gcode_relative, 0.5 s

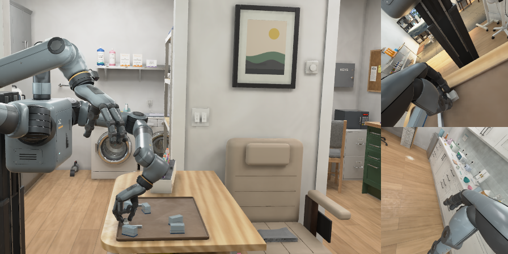R 349 -453 1260, 0 1 -100, 83 -56 0, 96, tips 17 -13 122, 29 106 123, 6 107 125, -18 107 121. L 365 -59 894, -4 -1 -100, 97 24 -4, 14, tips 17 -32 124, 25 -63 125, 6 -62 125, -13 -40 67. Base. Camera 520 -1507 1424, 5 99 -13, 100 -5 3

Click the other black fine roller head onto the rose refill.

T2 G91 G1 X0.1 Y0.3 Z1.0 A0.0 B0.0 C0.0 S0.0
T2 M100 (thumb) 1.1 -10.9 -3.4
T2 M100 (index) -0.6 5.5 -1.6
T2 M100 (middle) 0.0 6.7 -2.1
T2 M100 (ring) 0.0 0.1 -1.0
